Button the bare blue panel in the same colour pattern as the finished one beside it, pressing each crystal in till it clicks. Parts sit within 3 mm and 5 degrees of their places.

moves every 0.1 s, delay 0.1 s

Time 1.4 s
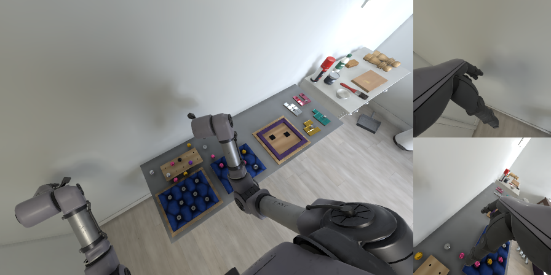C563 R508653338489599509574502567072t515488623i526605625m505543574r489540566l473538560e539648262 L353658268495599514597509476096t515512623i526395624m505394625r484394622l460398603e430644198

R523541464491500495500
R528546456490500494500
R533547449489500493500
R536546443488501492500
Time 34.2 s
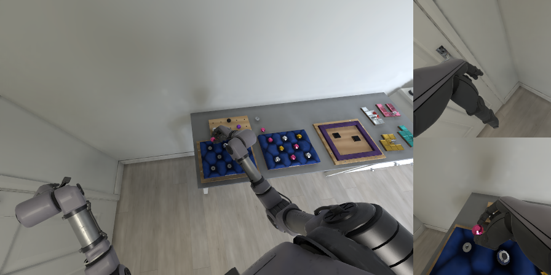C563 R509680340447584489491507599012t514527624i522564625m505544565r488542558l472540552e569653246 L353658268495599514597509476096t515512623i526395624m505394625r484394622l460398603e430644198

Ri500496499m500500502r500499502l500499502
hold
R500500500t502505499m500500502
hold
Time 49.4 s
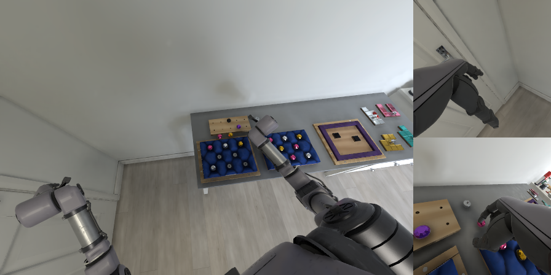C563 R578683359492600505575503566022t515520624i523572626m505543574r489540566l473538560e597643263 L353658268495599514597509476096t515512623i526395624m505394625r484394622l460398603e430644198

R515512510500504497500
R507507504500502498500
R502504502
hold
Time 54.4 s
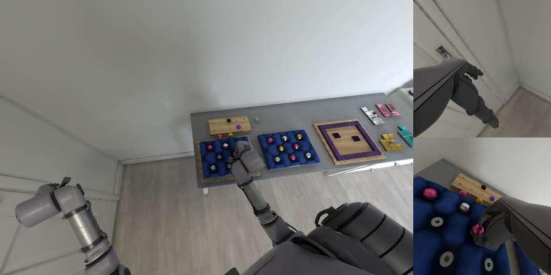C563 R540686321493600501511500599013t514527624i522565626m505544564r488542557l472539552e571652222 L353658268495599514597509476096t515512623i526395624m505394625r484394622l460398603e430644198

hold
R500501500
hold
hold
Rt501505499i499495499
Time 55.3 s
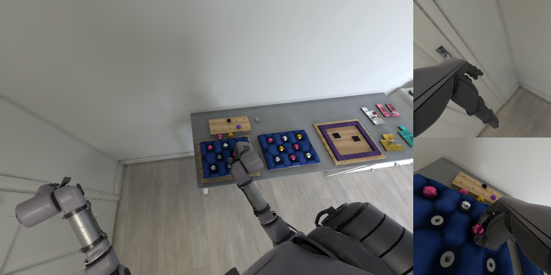C563 R540687321493600501511499599014t514527624i522567626m505544564r488542557l472539552e571652221 L353658268495599514597509476096t515512623i526395624m505394625r484394622l460398603e430644198

Rt500498500i500501500
Rt500496500i500503500
Rt500495500i500504500
Rt500494500
Ri500504500
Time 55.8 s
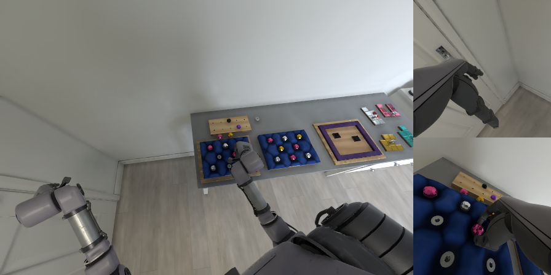C563 R540687321493600501511499599016t514525624i522568626m505544564r488542557l472539552e571652221 L353658268495599514597509476096t515512623i526395624m505394625r484394622l460398603e430644198

R500499500t500494501
R500492501501500502500t500491501i501507500m500499504r500499504l500499503
R501484503503500504500t500491501m500500506r500499505l500499504
R502486509504500506500t500498500i500502500m500499507r500499506l500499505
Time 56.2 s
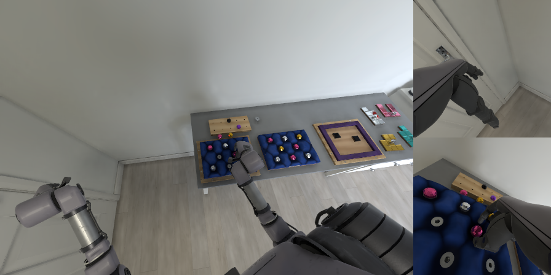C563 R540685322492600502511499599023t515520624i523572626m505544565r488542558l473539553e572652222 L353658268495599514597509476096t515512623i526395624m505394625r484394622l460398603e430644198

R501492514505499507500t500503500i500499500m500500506r500499505l500499504
R501497513506499507500i500498500
R501501508505500506500r500500502l500500502
R501505503503500504500i500499500m500500501r500500501l500500501
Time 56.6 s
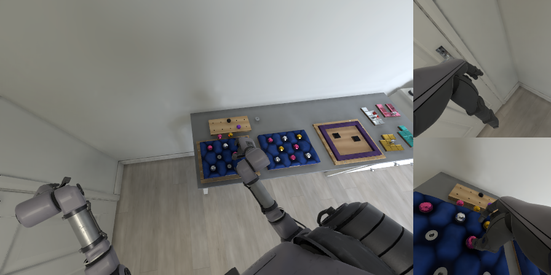C563 R540681327481598510511492599024t515519625i523573625m505543573r489540565l473537559e581651224 L353658268495599514597508476096t515512623i526395624m505394625r484394622l460398603e430644198

R500507501
R500507500
R500509499
R500509499t501502500
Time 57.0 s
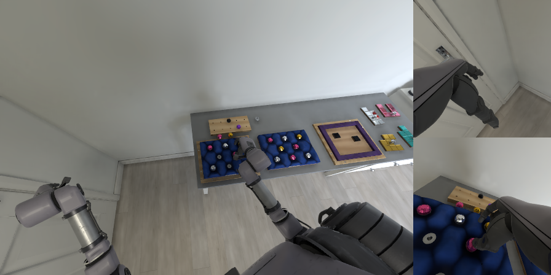C563 R540683328478597512511490599024t514519624i523573625m505543574r489540566l473538559e582650224 L353658268495599514597509476096t515512623i526395624m505394625r484394622l460398603e430644198

hold
hold
R502499503500501500500
R507490510500502501500t500503500
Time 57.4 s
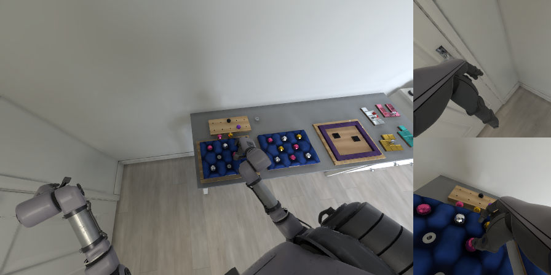C563 R540683328478597511511491599024t515519624i523573625m505543574r489540566l473538559e583650224 L353659268495599514597509476096t515512623i526395624m505394625r484394622l460398603e430644198

R517488524501504505500
R526493534500506508500t499500500
R531497539499507509500
R530499540499508510500t500499500
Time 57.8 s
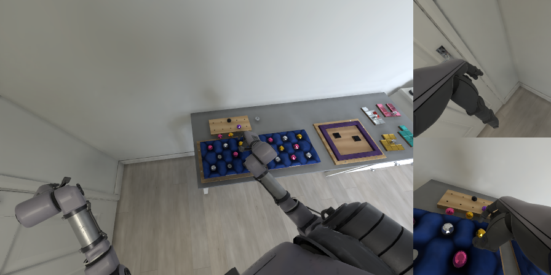C563 R549680339471595512518494598022t515521624i523573625m505543574r489540566l473538559e603644241 L353658268495599514597508476096t515512623i526395624m505394625r484394622l460398603e430644198

R529500539500508510500
R530500539500509510500
R530500538499509509500
R529501538499508509500
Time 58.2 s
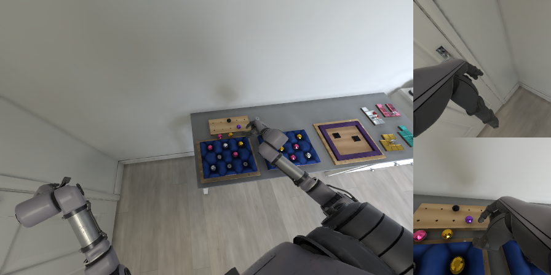C563 R561679357458590515531499595022t515521624i523573625m505543574r489540566l473538559e617632256 L353658268495599514597508476096t515512623i526395624m505394625r484394622l460398603e430644198

R528503538499508509500
R528507538499508509500
R526515535500506507500
R524522532500505505500
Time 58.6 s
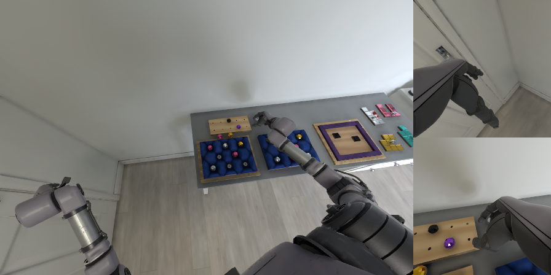C563 R573681374448583518541506591023t515521624i523573625m505543574r489540566l473538559e616629266 L353658268495599514597509476096t515512623i526395624m505394625r484394622l460398603e430644198

R517521523500503503500
R510517514
R505511507500501500500
R502506503
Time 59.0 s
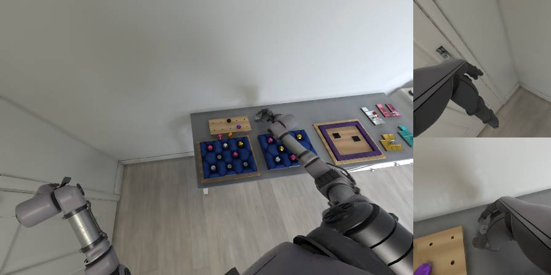C563 R580689382445581520544508589023t515521624i523573625m505543574r489540566l473538559e611631271 L353658268495599514597509476096t515512623i526395624m505394625r484394622l460398603e430644198

hold
R500501501
hold
hold
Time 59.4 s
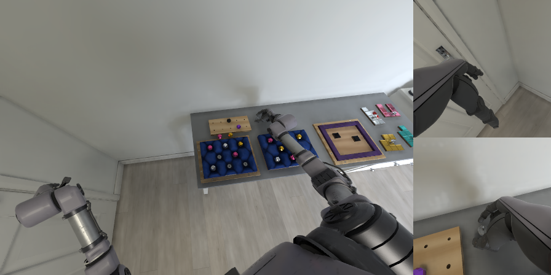C563 R581690384445581520545508589023t515521624i523573625m505543574r489540566l473538559e609632272 L353658268495599514597509476096t515512623i526395624m505394625r484394622l460398603e430644198

hold
R505503502
R510506505
R508509505
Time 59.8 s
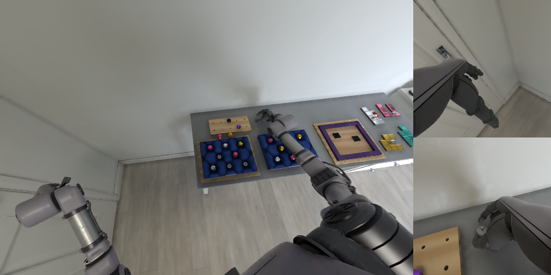C563 R582691384445581520545508589023t515521624i523573625m505543574r489540566l473538559e609632272 L353658268495599514597509476096t515512623i526395624m505394625r484394622l460398603e430644198

R504512503t500502500i500499500
R501512500t500505500i500495500
R500509499t500508500i499492500
R501505500t500504500i500495500
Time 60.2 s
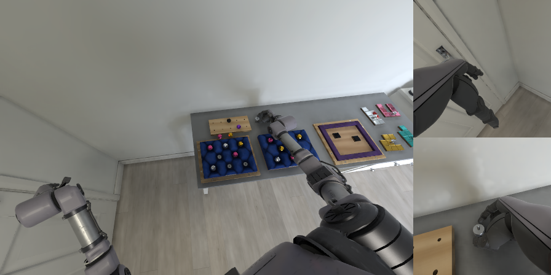C563 R584696385445581520545508589018t515523624i523570626m505543574r489540566l473538559e606633274 L353658268495599514597509476096t515512623i526395624m505394625r484394622l460398603e430644198

R500502501t500504500i500495500
Rt500501500i500499500
Rt500505499i499495499m500500498r500500499l500500499
Rt501507498i500493498m500500497r500500497l500500497
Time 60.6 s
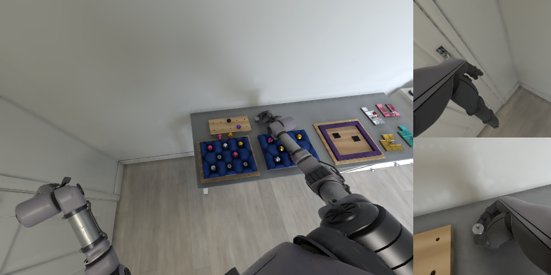C563 R584697385445581520545508589013t515526625i522566626m505543574r489540566l473538559e605634274 L353658268495599514597509476096t515512623i526395624m505394625r484394622l460398603e430644198

Rt500508498i499492498m500500497
Rm500500497r500500497
Rt501507499m500500497r500500497l500500498 Lm500507500r500502500
Rm500500497l500500498 Lm500533494r502520501l502508504
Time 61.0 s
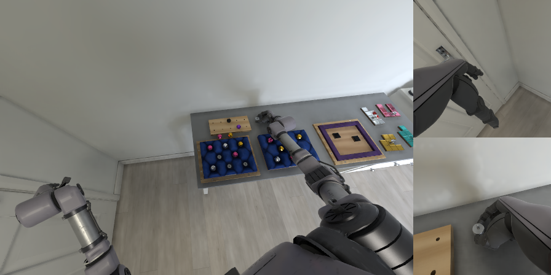C563 R584697385445581520545508589012t514528624i522565626m505544570r489540562l473538556e605634274 L353658268495599514597509476096t515512623i526395624m505395625r484394622l460398603e430644198

Rm500500497r500500497l500500498 Lm500556473r504552487l508536505
Li500501500m500551457r505562457l512560485
Rm500500497r500501498l500501498 Lm500529460r503543447l510554458
Lr500515460l505528454
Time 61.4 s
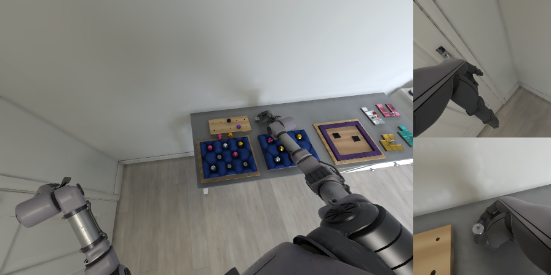C563 R584697385445581520545508589012t515528624i522565626m505544566r489540559l473538554e605634274 L353658268495599514597509476072t515512623i526396625m505455586r489459584l473458590e430644198

Li500499500m500503491r500502486l501506473
Rm500501499r500501499l500501499 Lm500500494r500500494l500499490
R500499500 Ll500499496
R500489500
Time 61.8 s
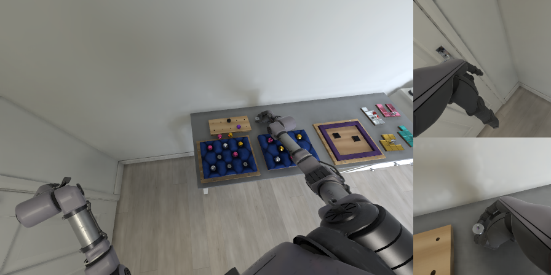C563 R584697385445581520545508589012t515528624i522565626m505544564r488542558l473539552e605634274 L353658268495599514597509476072t515512623i526395624m505456575r489460567l473463561e430644198

R499479499
R493474493500499501500
R484474486500497502500
R474479477501496503500
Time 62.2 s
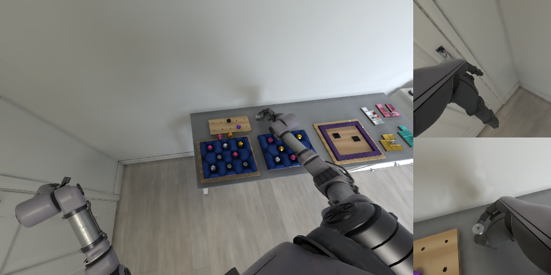C563 R581688383444581520544508589012t515528624i522565626m505545564r488542557l472539552e610631272 L353658268495599514597508476072t515512623i526395625m505456574r489460566l473463560e430644198

R468485472501495504500
R465487469500494504500
R464486469500494504500
R464486470501494504500
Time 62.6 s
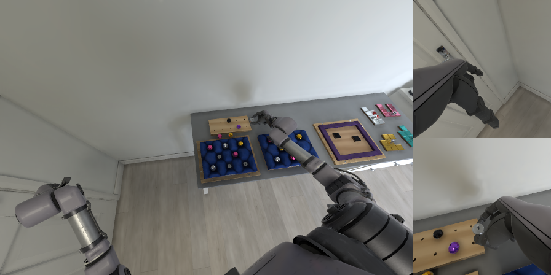C563 R565679369439577516536509593012t515528624i522565626m505545564r488542557l472539552e618629263 L353658268495599514597508476072t515512623i526395625m505456574r489460566l473463560e430644198

R464487469501494504500
R464487469500494504500
R465487470500493504500
R465486471500493504500
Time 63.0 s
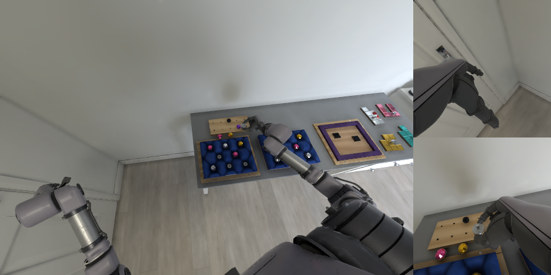C563 R551674357434574512528510595012t515528624i522565626m505545564r488542557l472539552e618631257 L353658268495599514597509476072t515512623i526395625m505456574r489460566l473463560e430644199

R465487470500494504500
R465487470501494504500
R465487470501494504500
R465486470500494503500
